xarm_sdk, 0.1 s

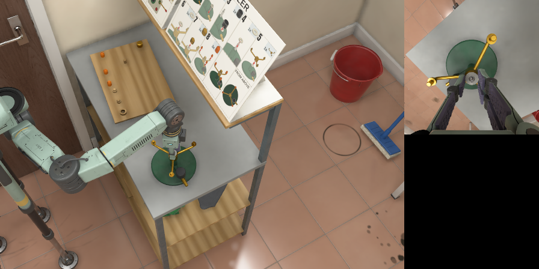R 627 -381 108, 0 0 -100, 69 72 0, 26. Base. Camera 175 -1109 1601, 33 41 -85, 80 -60 2
arm.set_servo_cartesian([626.5, -381.4, 107.8, -180.0, 0.2, 136.1])
arm.set_gripper_position(183)
base.move(0.0, 0.0, 0.0)

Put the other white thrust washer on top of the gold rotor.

arm.set_servo_cartesian([626.7, -381.2, 106.8, -180.0, 0.2, 136.1])
arm.set_gripper_position(154)
base.move(0.0, -0.1, 0.0)
